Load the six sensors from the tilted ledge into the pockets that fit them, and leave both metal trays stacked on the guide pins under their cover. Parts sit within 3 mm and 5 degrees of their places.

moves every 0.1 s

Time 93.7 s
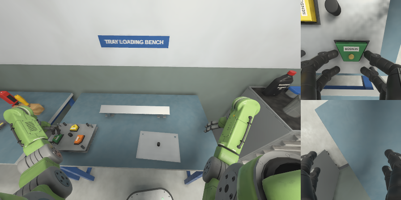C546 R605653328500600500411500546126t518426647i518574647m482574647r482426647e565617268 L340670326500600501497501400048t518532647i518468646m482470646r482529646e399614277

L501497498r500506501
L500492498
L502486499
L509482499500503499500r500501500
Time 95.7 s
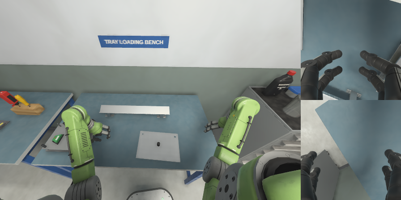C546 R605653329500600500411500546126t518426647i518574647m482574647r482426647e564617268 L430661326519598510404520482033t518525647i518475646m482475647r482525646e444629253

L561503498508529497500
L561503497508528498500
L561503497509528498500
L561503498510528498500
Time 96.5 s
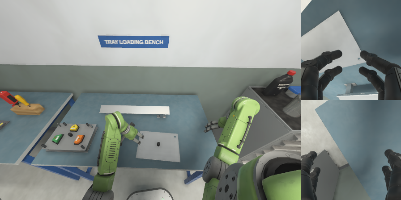C546 R605653329500600500411500546126t518426647i518574647m482574647r482426647e564617269 L482664326530594515422515560033t518525647i518475646m482475647r482525646e453639248

L560506497510523499500
L556508497510521499500
L551508498509518499500
L542509498507515499500
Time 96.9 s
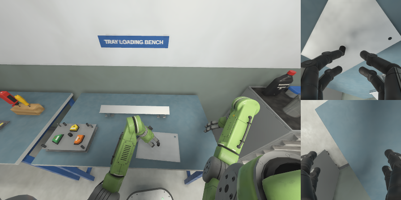C546 R604653329500600500411500546126t518426647i518574647m482574647r482426647e564617268 L506667326535592517444506582033t518525647i518475646m482475647r482525646e458641249

L534510498506512499500
L524511498505509499500
L515510499504506499500
L506507499502503499500
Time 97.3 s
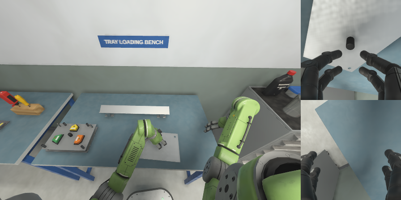C546 R604653329500600500411500546126t518426647i518574647m482574647r482426647e564617268 L517671325537591518455500589033t518525647i518475646m482475647r482525646e460642250

hold
hold
hold
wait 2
L498500499
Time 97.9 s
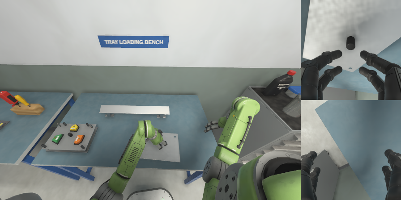C546 R604653329500600500411500546126t518426647i518574647m482574647r482426647e564617268 L518672325538591519456500590033t518525647i518475646m482475647r482525646e460642250

hold
hold
hold
L499506498t500499499m500502499
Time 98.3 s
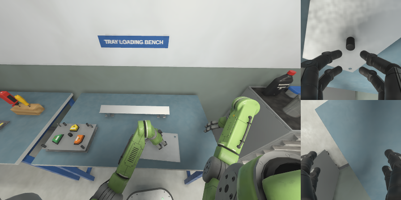C546 R604653329500600500411500546126t518426647i518574647m482574647r482426647e564617268 L517673325538591519456500590033t518525647i518475646m482475647r482525646e460642250

L500513498t500493498i500509498m500510497r500491498
L500514498t500498500i500501500m500503500r500499500
L499512499t500496500i500506499m500506499r500494499
L499509499t500489497i500516495m500516495r500484495
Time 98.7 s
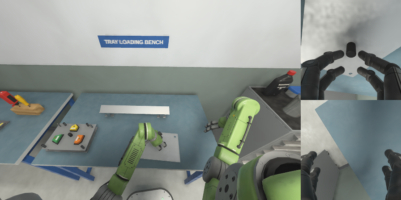C546 R604653329500600500411500546126t518426647i518574647m482574647r482426647e564617268 L517678325538591519457500590026t518521646i518479646m482480646r482521646e459643248

L499505499t500501501i500499501m500498501r500501501
L499502499t500504501
Lt500507502i500493503
Lt500503500i500496501
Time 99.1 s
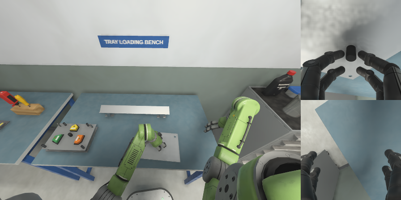C546 R604653329500600500411500546126t518426647i518574647m482574647r482426647e564617269 L517680325538591519456500590026t518521646i518479646m482480646r482520646e459644248

Lt500497500i500502500m500503500r500498500
Lt500495500i500506500m500505500r500496500
Lm500505500
Lt500495500i500505500m500505500r500496500
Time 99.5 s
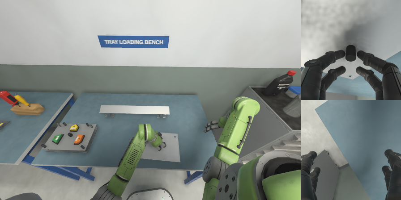C546 R604653329500600500411500546126t518426647i518574647m482574647r482426647e564617268 L517680325538591519456500590020t518518647i518482647m482483647r482518646e459644248

Lt500495500i500506500m500505500r500496500
Lt500495500i500501499m500505500r500496500
Lt500500499m500505500r500496500
Lt500501499m500505500r500496500
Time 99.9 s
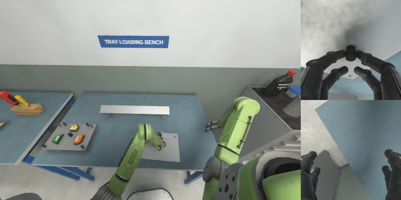C546 R604653329500600500411500546126t518426647i518574647m482574647r482426647e564617269 L517680325538591519456500590017t518516647i518483647m482487647r482515646e459644248

Lm500505500r500496500
Li500501500m500505500r500496500
Lm500505500r500495500
Lr500495500
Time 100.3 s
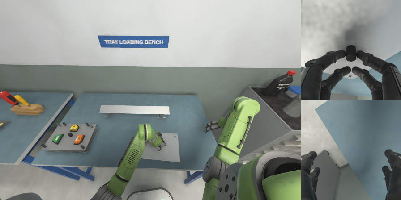C546 R604653329500600500411500546126t518426647i518574647m482574647r482426647e564617268 L517680325538591519456500590018t518517646i518482647m482494647r482509646e459644248

Lr500495500
Lt500495498i500509497m500509496r500493497
Lt500483493i500525489m500524486r500478487
Lt500474487i500537478m500537473r500465475
Lt500472485i500540475m500539470r500463472
Lm500539470r500463472
hold
Li500540475r500463473
Lt500473485
L499498499
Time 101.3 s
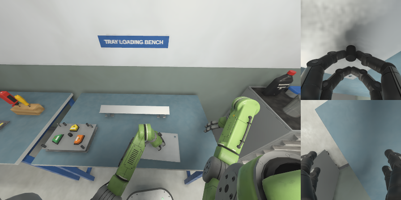C546 R604653329500600500411500546126t518426647i518574647m482574647r482426647e564617268 L517680325538591519457500590013t518514646i518485646m482497646r482506645e459644248

L499492499
L497486499
L488480502
L477476505
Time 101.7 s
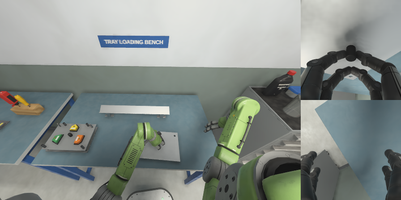C546 R604653328500600500411500546126t518426647i518574647m482574647r482426647e564617268 L515675325538591519457500590013t518514646i518485646m482497646r482506645e458643248

L464476507
L454479509
L449482510499499500500
L446484510
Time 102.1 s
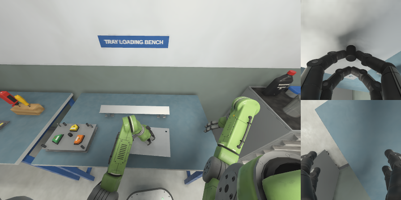C546 R604653329500600500411500546126t518426647i518574647m482574647r482426647e564617268 L498667329539590519456500590013t518514646i518485646m482497646r482506645e455641249

L446485509
L446487508
L445488508500499501500
L445488507
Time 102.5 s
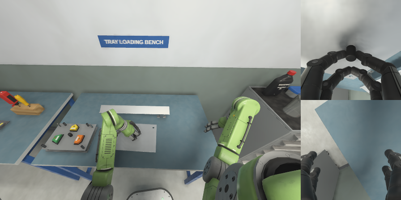C546 R605653328500600500411500546126t518426647i518574647m482574647r482426647e564617268 L475662333539590519455500589013t518514646i518485646m482497646r482506645e451638251

L445489506
L445489506
L444490505500499501500
L444490505
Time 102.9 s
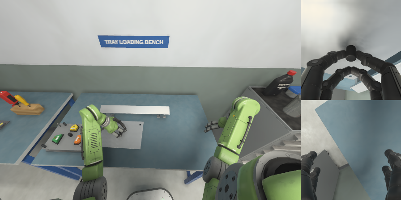C546 R605653328500600500411500546126t518426647i518574647m482574647r482426647e564617268 L452658335538590519455500589013t518514646i518485646m482497646r482506645e446634255

L445491504500499501500
L444491503
L444492502500499501500
L444492502
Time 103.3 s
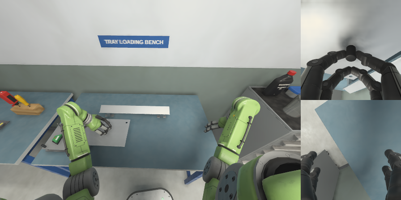C546 R605653328500600500411500546126t518426647i518574647m482574647r482426647e564617268 L429655337538590520454500589013t518514646i518485646m482497646r482506645e437628261

L445493501
L445493500500499501500
L445494499
L445494499
